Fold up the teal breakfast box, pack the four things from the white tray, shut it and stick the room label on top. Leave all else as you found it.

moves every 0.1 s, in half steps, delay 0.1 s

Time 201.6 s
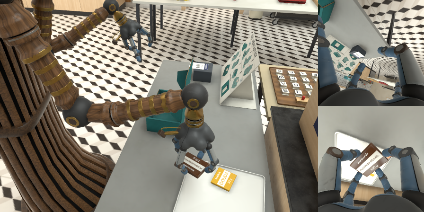C537 R528680410508600498569496572070t500445679i557500678m500534679r443500678e422643426 L477656595555583508417555510061t500541679i646500657m500460679r354500658e352641550

R415500591502506499500
R415498591502506499500
R415498591501506498500i486499497m500486493r514498497
R415498593501506498500
R415498593501506496500
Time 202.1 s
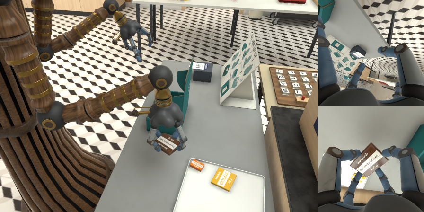C537 R506680435512599497573494568070t500445679i557500678m500534678r443500678e399647427 L477656595555583507417555510061t500541679i646500657m500460679r354500658e352641550

R415500591501506496500
R420500594502506499500
R433498602502506499500
R453498612502506499500
R483498618502506501500
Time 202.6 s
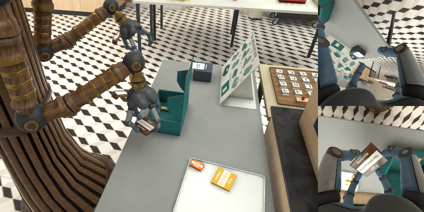C537 R485679463515599496577491563070t500445679i557500678m500534678r443499678e387647425 L477656595555583508417555510061t500541679i646500657m500460679r354500658e353641550

R509500620502506501500
R526498619502506501500
R544496605503506503500
R572494578506506508500
R594500544507506512500
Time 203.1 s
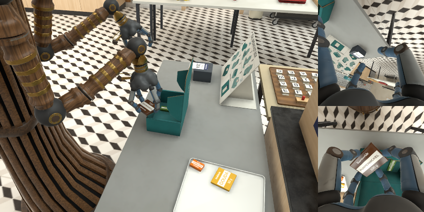C537 R492679494513599495581492558070t500445679i557500678m500534678r443499678e410645437 L478656596555583507417555510061t500541679i646500657m500460679r354500658e353641550

R602518507508508517500
R585538484508506517500
R551552481506504510500
R518550488503504505500
R504526495
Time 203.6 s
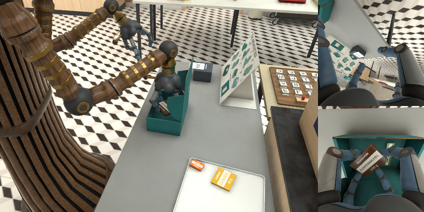C537 R512689495500600499585501552070t500445679i557500678m500534678r443499678e426641442 L478656595555583507417555510061t500541679i646500657m500460679r354500658e352641550

R501504498502500499500
hold
hold
hold
Ri486498497m500487495r514498497
